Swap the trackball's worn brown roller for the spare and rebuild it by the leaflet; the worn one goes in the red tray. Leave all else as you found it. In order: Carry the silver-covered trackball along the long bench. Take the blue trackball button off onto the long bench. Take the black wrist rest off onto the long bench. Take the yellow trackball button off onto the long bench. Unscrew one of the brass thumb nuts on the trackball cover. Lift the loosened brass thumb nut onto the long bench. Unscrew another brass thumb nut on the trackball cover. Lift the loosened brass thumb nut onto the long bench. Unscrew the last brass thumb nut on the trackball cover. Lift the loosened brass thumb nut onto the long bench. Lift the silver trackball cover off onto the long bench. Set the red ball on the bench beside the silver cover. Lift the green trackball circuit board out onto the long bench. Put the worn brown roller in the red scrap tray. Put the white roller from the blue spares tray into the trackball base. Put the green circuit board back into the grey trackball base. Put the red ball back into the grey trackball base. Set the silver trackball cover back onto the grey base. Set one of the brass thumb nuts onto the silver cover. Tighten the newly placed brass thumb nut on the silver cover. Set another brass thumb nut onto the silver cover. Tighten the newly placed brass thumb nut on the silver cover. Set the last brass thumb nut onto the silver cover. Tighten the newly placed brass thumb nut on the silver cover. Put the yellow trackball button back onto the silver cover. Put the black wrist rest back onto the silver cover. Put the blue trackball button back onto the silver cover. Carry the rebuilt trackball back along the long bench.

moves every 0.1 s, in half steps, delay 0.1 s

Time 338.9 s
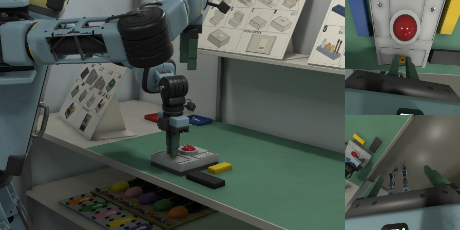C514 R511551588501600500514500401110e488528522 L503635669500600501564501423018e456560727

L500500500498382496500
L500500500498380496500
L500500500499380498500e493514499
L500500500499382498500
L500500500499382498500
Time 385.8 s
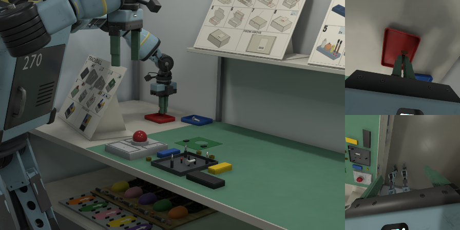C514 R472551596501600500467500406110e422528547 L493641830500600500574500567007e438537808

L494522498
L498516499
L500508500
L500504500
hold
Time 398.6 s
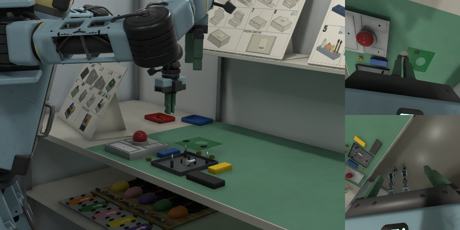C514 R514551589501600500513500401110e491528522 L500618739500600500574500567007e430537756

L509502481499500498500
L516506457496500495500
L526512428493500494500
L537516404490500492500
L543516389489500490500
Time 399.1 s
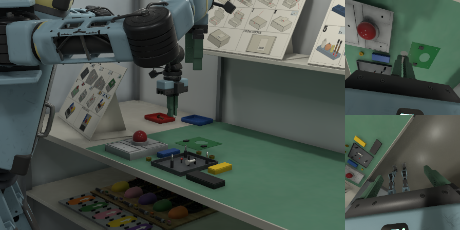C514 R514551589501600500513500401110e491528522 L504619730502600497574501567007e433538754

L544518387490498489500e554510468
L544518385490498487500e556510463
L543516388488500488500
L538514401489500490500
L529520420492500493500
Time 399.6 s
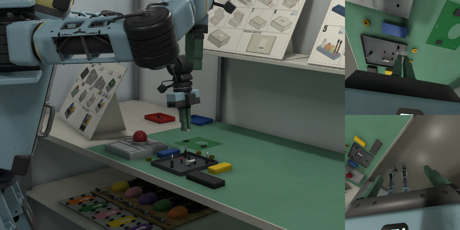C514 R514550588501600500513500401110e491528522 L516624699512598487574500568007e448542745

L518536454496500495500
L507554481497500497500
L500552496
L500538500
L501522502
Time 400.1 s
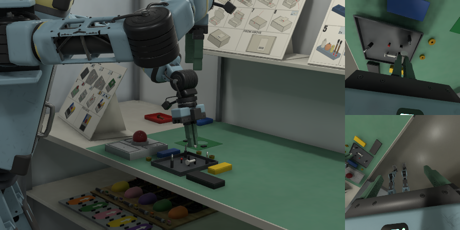C514 R514551588501600500513500401110e491528522 L520634688516597483573500568007e454549739

L500510500
L500502500
hold
hold
hold
hold
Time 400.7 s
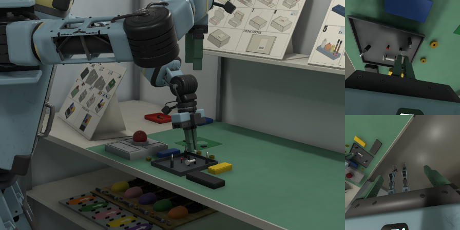C514 R514551588501600500513500401110e491528522 L520638688516597483573500568007e455550738

L500484500
L500466500e500476504
L500452500
L499452498
L495472489501500502500
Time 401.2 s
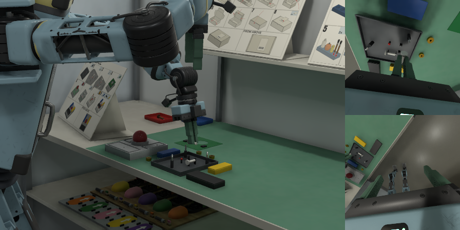C514 R514551588501600500513500401110e491528522 L520629688516597483573500568007e454545740

L495496485
L495526489
L498546496
L500544500
L500530500
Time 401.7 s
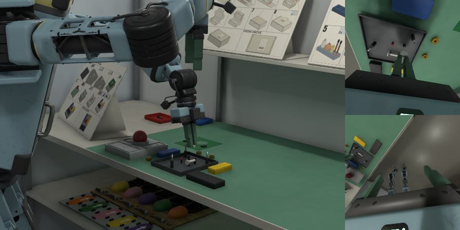C514 R515551588501600500513500401110e491528522 L519635686515597483573500568007e455549738

L500516500
L500508500
L500504500
hold
hold
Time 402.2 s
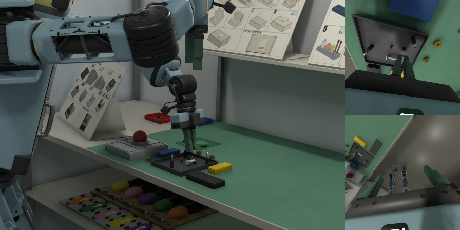C514 R514551588501600500513500401110e491528522 L519637685516597483573500568007e455550737

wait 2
L500502500
L500506500
L500510500
L500512500
L500512500
L500512500
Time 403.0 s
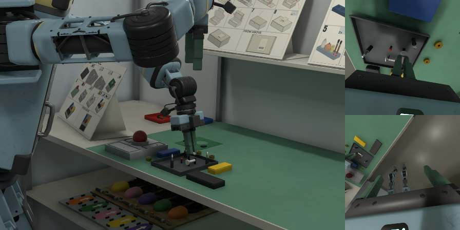C514 R514551588501600500513500401110e491528522 L519639686516597483573500568007e455551737

L500510500
L498508501
L500506500
hold
L502502499
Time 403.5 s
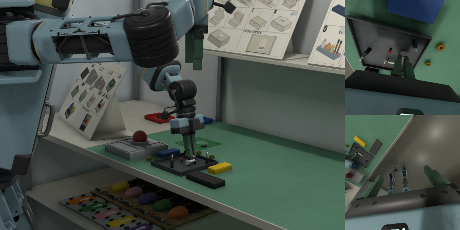C514 R514551588501600500513500401110e491528522 L519642685516597483573500568007e456552736

L504502498
L501504497
L499508498
hold
L500504500
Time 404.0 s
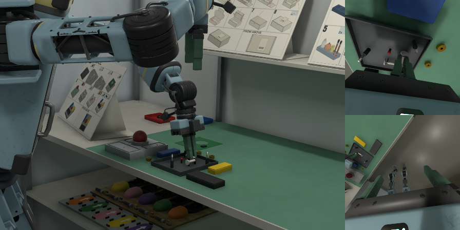C514 R514551588501600500513500401110e491528522 L519643685516597483573500568007e456553736

L500502500
hold
L500502500500500500512
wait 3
L500498500
L500484500
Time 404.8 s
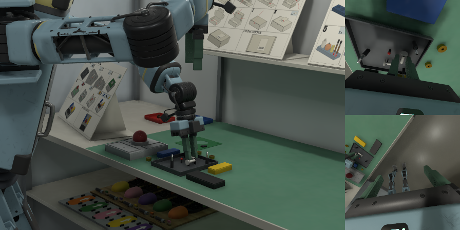C514 R514551588501600500513500401110e491528522 L519643685516597483573500568019e456553736

L500466500
L500444500
L500430500500502500540e494460516
L501440511501508502540e495464513
L500464524502520504540
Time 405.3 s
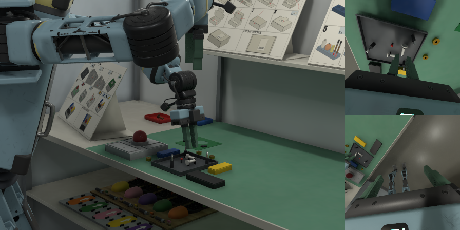C514 R514551588501600500513500401110e491528522 L519632685516597483574500567024e455547739

L504486547504540505540
L504502571509558505540
L505512586511570504540
L505514592511576504529
L507514596512580503500
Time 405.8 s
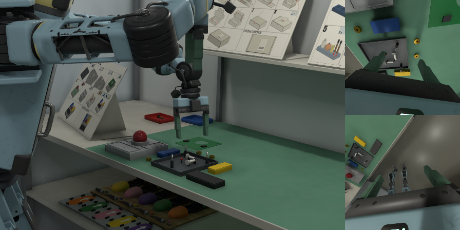C514 R514551588501600500513500401110e491528522 L520629703504599485597499525103e452546741

L509514600513582500500
L509514604513584499500
L509514606514586496500
L510514603513584494500
L508518580509566496500
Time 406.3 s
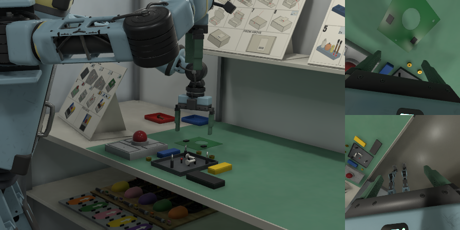C514 R514551588501600500513500401110e491528522 L522633731498600496586499449110e452548741

L507526552507544497500
L505530524504524498500
L502528508
L500520500
L502508499
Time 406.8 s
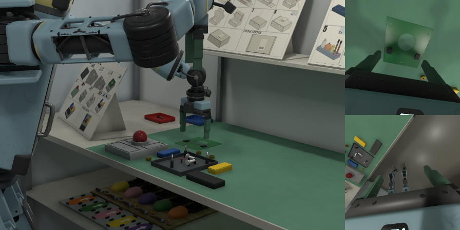C514 R514551588501600500513500401110e491528522 L523639741499600500568500427110e453552739

hold
hold
hold
L502514499
L505528497
L505532496
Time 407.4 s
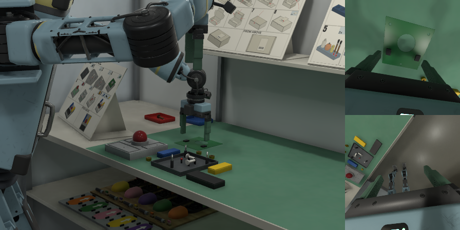C514 R514550588501600500513500401110e491528522 L524641740500600500568500427110e454553738

L503526497502500499488
L500516500
L500506500
hold
L500498500
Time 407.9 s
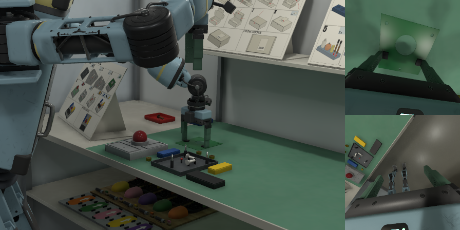C514 R514551588501600500513500401110e491528522 L524647740500600501569501427103e456557735

L500482500
L498460496e492468521
L494438478e487454528
L490434454e482454528
L484448423e487462519
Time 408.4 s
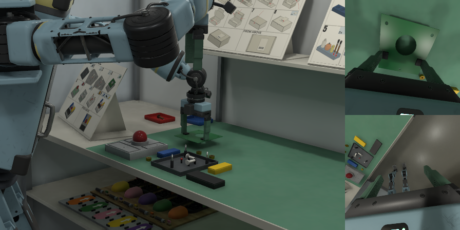C514 R514550588501600500513500401110e491528522 L524637737500600501568500427103e454551739

L474474397498500501500e495476509
L472484383
L472486383
L471488381
L474488382500502500500
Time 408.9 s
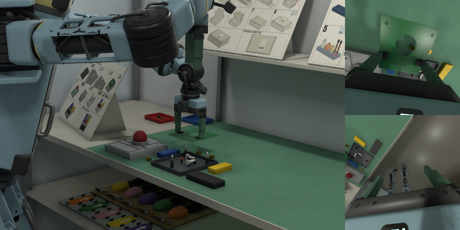C514 R514551588501600500513500401110e491528522 L516630705500600500568500427103e454544740

L474488382
L474490386e534494464
L478498405e532496465
L482508427
L490520459
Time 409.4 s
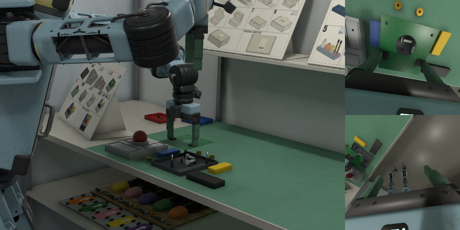C514 R514551588501600500513500401110e491528522 L510628679500600501568501427103e461543732

L497526484
L499522498
L500510500
hold
L500502500
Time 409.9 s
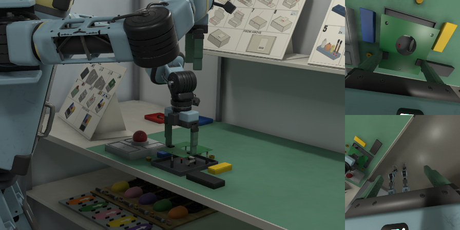C514 R514551588501600500513500401110e491528522 L509633675500600500568500427103e463546729

hold
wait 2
L499502498
L497506499
L497510499
L499510498
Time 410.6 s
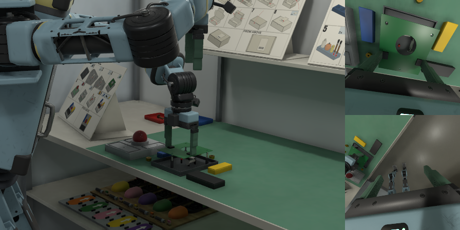C514 R514551588501600500513500401110e491528522 L509633675500600500568500427103e463547729

L499512498
L499516498
L500500500
hold
L503500501
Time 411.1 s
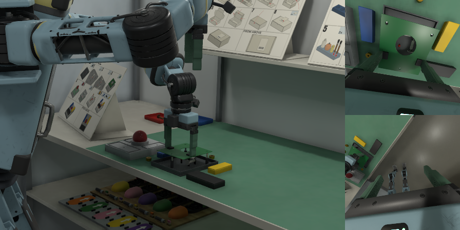C514 R514551588501600500513500401110e491528522 L509634675500600501568501427103e463547729

hold
hold
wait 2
L501498502
hold
L501502502
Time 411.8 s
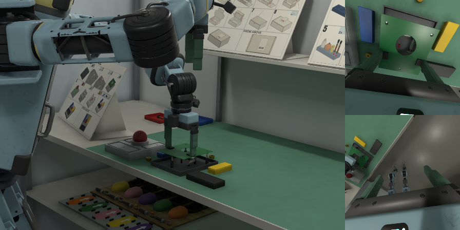C514 R514551588501600500513500401110e491528522 L509634675500600500568500427103e463547729

L500506500
R500500500 L500508500
L500508500
L500510500501500502500
L502508499
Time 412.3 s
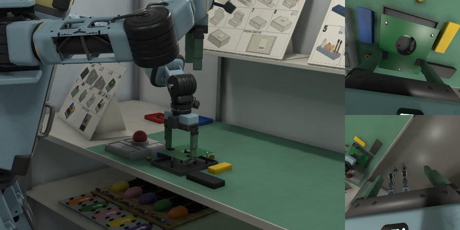C514 R514551588501600500513500401110e491528522 L509635675500600500568500427103e463548729

L503504497
hold
L497502499
L496502500
L497502503
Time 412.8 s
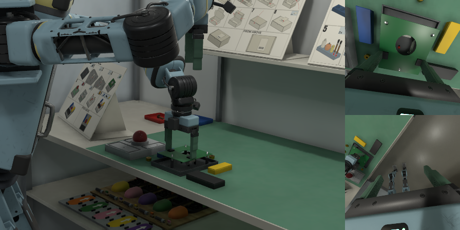C514 R514550588501600500513500401110e491528522 L509636675499600501568501427103e464549728

L500502504
L501506502
L501508497
L501508497
L500508500
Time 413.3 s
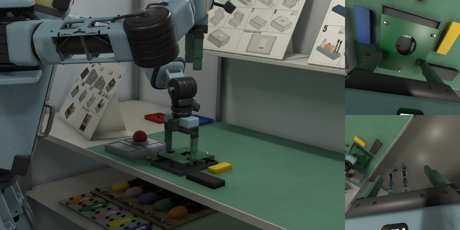C514 R514551588501600500513500401110e491528522 L509638675499600501568501427103e464549728

L500508500
L500508500
hold
hold
hold
L500500500500500500510
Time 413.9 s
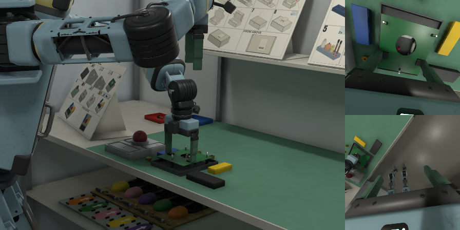C514 R514550588501600500513500401110e491528522 L509639675499600501568501427103e464550727

hold
hold
hold
L500496500
L500480500
L498462501
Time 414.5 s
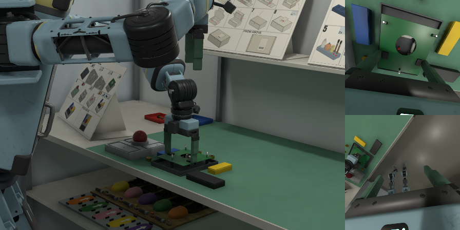C514 R514551588501600500513500401110e491528522 L509639675499600501568501426110e464550728

L493448508
L484444518500500500460
L467458542500500500460
L449476566500500500460
L434486581e429478570
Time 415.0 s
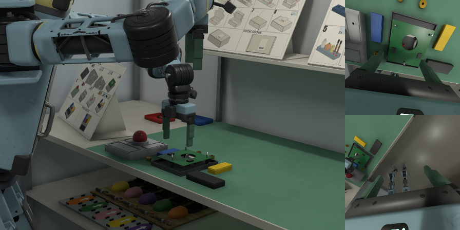C514 R515551588501600500513500401110e491528522 L504626682500600501568501426083e456543739

L430486586
L428486586
L430486586
L432486587
L434490581498500501500
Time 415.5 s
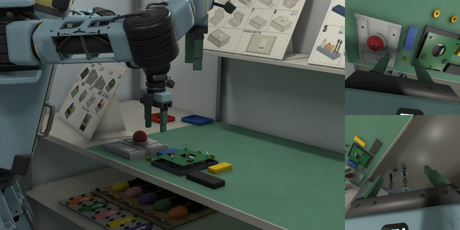C514 R514551588501600500513500401110e491528522 L485622705500600500568500426065e430539756

L446500565
L462512546
L481524524
L495526509
L501518502
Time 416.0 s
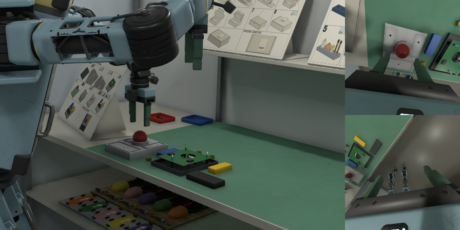C514 R514550588501600500513500401110e491528522 L474624718500600499568500426065e416539760

L500508500
hold
hold
L500502500
L500512500
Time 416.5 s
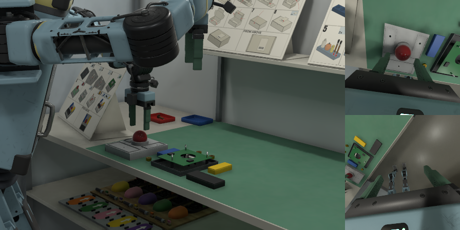C514 R514550588501600500513500401110e491528522 L474626718500600500568500426065e417540760

L500524500
L500534500e515504495
L501536502
L503530501
L500526500502500499480
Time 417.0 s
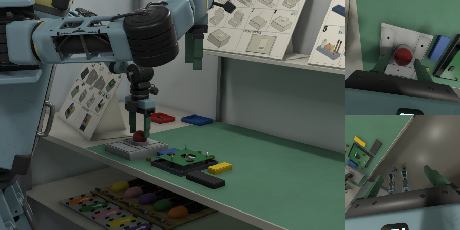C514 R514550588501600500513500401110e491527522 L474634718500600500568500426065e420541759

L500514500
hold
L500500500
L500496500
L500480500
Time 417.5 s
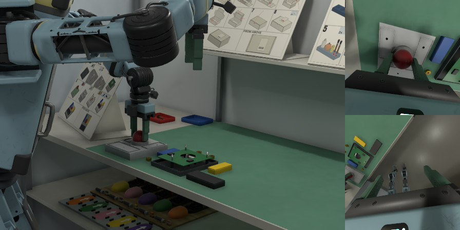C514 R514550588501600500513500401110e491527522 L474636718500600500568500426051e421542759

L503460497
L511448490
L523448478
L548464456
L572484436e590496467
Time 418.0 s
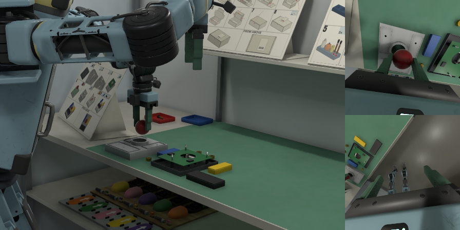C514 R514550588501600500513500401110e491527522 L478625715500600500568500427051e421540759

L586492425e606498453
L591492420e604500443
L592490418e598502435
L587494417e591506429
L581496423e578508431
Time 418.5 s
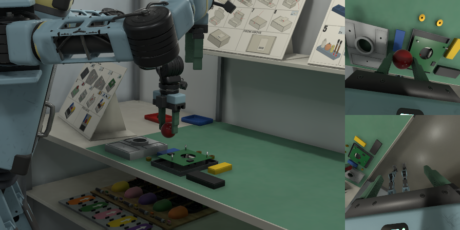C514 R514550588501600500513500401110e491528522 L502623694499600501568501426051e448539746

L573500433e565508435
L550522457e543518449
L527544477e522526468
L508548494e509526482
L502538499e503520492
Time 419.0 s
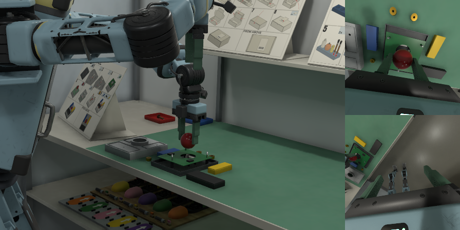C514 R514551588501600500513500401110e491528522 L516630681500600501568501426051e463545729

L500520500e501510497
L500510500e499504498
hold
hold
hold
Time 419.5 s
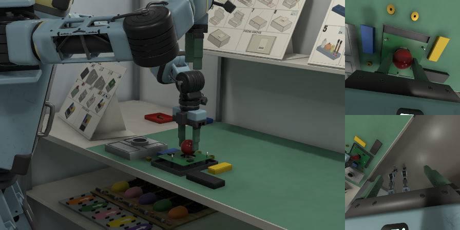C514 R514550588501600500513500401110e491527522 L516633681500600501568500426051e463546729

hold
hold
L500510500
L500522500
L497526499
L500518500
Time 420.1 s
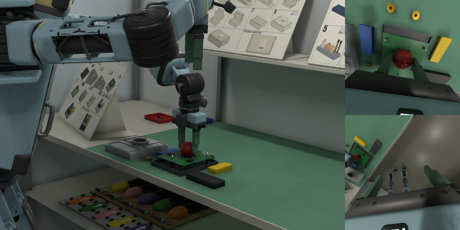C514 R514551588501600500513500401110e491528522 L516637681500600501568501426051e464549728

L500510500
hold
hold
L500502500498500501510
hold
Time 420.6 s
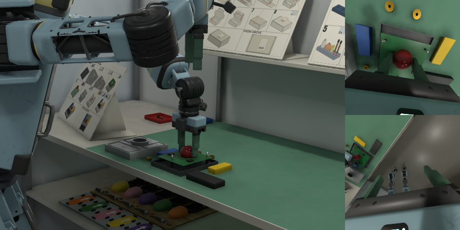C514 R514551588501600500513500401110e491528522 L516638681500600500568500426056e464549728

hold
hold
L500496500
L500482500
L500462500
L500442500
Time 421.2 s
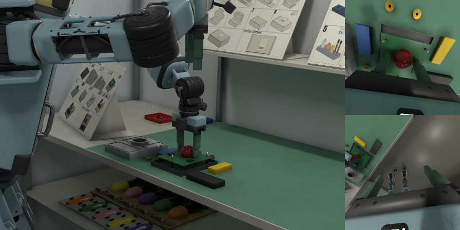C514 R514551588501600500513500401110e491528522 L516637681500600500568500426061e464549728

L496434502500500500512
L487450510
L474476525
L452496544
L436506561
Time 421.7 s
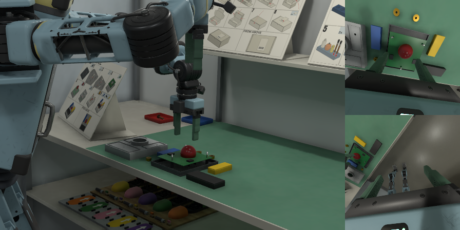C514 R514551588501600500513500401110e491528522 L513624684500600500568500426073e460542734

L423510571e431490565
L417512574
L416512575
L417512574
L419512573
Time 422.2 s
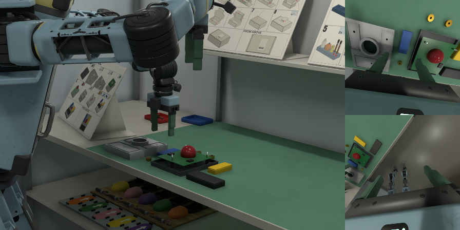C514 R514551588501600500513500401110e491528522 L492626702500600500568499426073e440540751

L426512568
L442518551
L462526533
L483530517
L496528506
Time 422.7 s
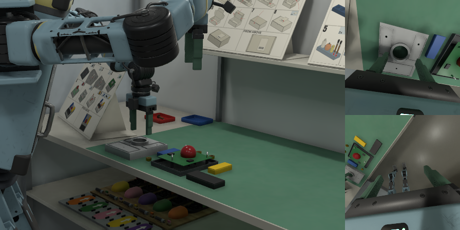C514 R514550588501600500513500401110e491528522 L475631717500600499568499426073e420541759

L500518500
L500508500
hold
hold
hold
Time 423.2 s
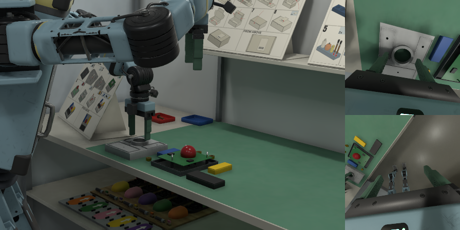C514 R514550588501600500513500401110e491528522 L474635718500600500568500427073e420542759

L500510500
L500518500
L500520500e514500496
L501516502500500500479e512498497
L501510502e505502497
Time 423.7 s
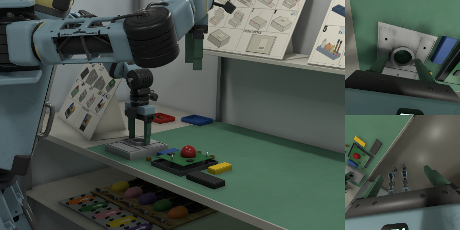C514 R514551588501600500513500401110e491528522 L474639718500600500568500426063e422543758

L500504500
hold
L500500500
L500484500
L502462499
